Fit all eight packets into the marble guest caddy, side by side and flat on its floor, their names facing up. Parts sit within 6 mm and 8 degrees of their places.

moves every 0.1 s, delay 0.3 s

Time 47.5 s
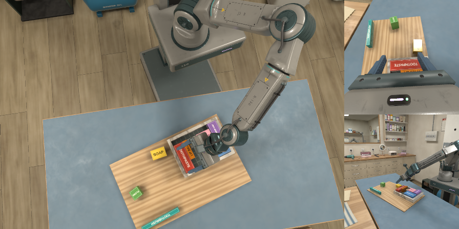C579 R507743250435569467455500589084e577662340

R480518451e476530461
R481518451e472531462
R481518451499499499500e469532464
R480518451499498499500
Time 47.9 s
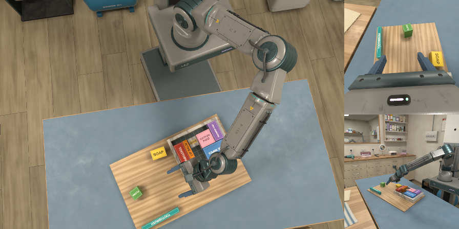C579 R498749229435569468455499589084e567673322

R482517456
R485516462
R490514472
R494511482
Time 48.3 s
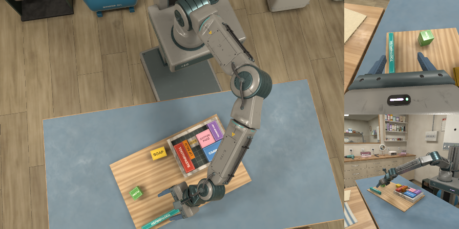C579 R490756208436569467453500589084e553687307

R497506491
hold
R500501500
hold
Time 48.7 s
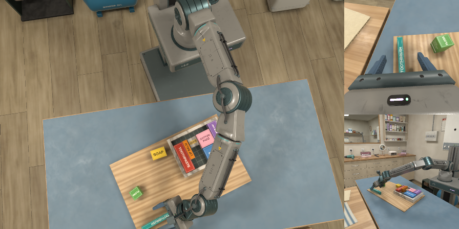C579 R487761200436569466453500588084e544696302

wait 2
R500500500
R500503499
R499505499500499500500
R498506499
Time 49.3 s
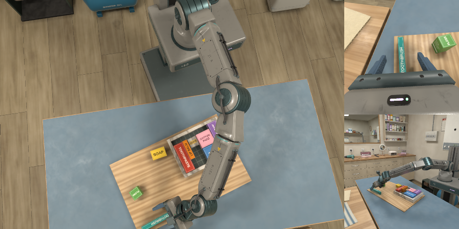C579 R487761200436569466453500588084e544697302

R499505500
R499505499
R499505499
R498505500
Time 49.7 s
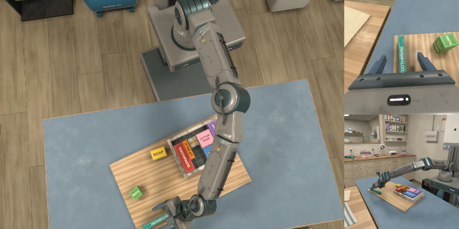C579 R486763199437569465452500588084e544698301

R499506500
hold
hold
hold
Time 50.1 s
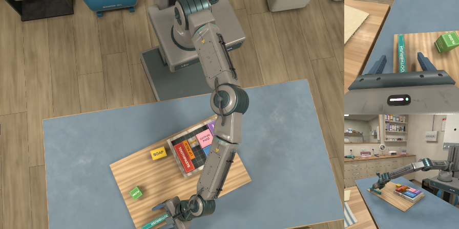C579 R486765199437569465452500588084e543699301

R500500500501500500460
R500500500501500500460
R499500500500500500460
R499499500500500500469
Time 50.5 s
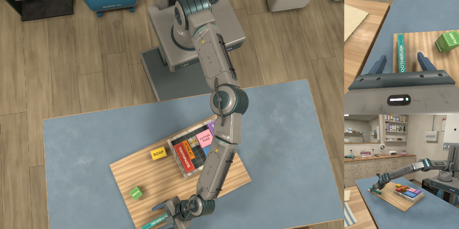C579 R486766199437569466452500588076e543700301

hold
R500500500
R501499500
R501492502
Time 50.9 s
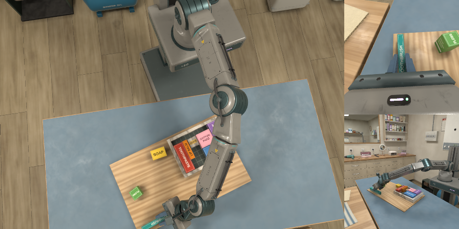C579 R486766199437569466452499588018e543700301

R502482506
R507476520
R514474536499501500500
R518478549e542458531
R520484554e542464535
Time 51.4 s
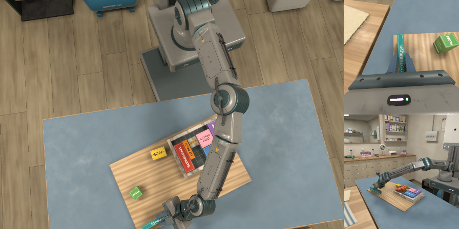C579 R486761201437569466452500588018e547692304

R520489555501502500500
R520490556
R519491556
R520492556
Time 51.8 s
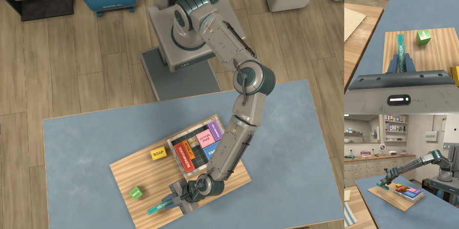C579 R494753221437569465453501588018e564676319

R520492556501502501500
R520492556e528484544
R520493556e525486546
R519494555500501500500e522487547
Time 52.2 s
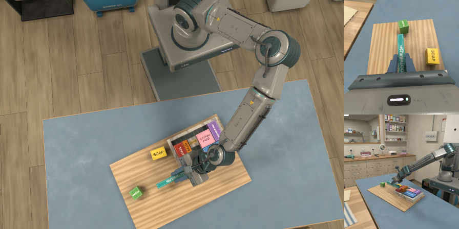C579 R503749246436570466454501589018e576665336

R517498550
R515502543
R510507530
R505510516501501500500
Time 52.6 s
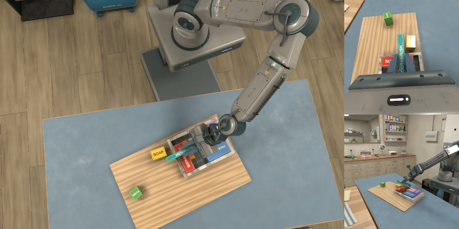C579 R511746269436570467455501589018e585659356

R502508505
R500504501500501500500
hold
hold
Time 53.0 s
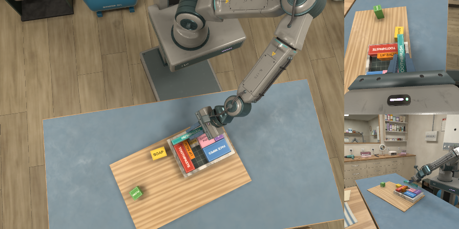C579 R515750281436570468456500590018e588659362

hold
R500501500
R500504500
R500506500
R500506500
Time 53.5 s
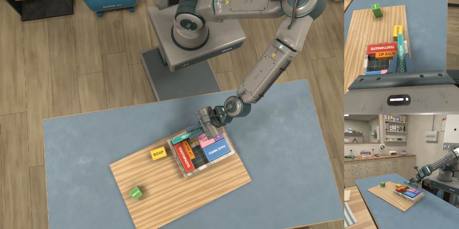C579 R515750281435570469456500590018e588660362

R500505500
R500505500500499500500
R500506500
R500506500
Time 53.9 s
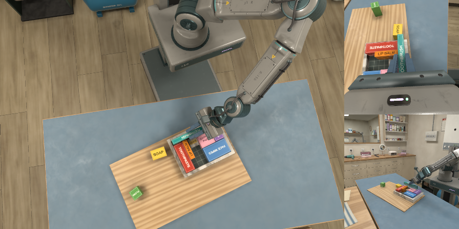C579 R515753281435570469456500590018e589661361

R500506500
R500505500
R500505500
R500506500
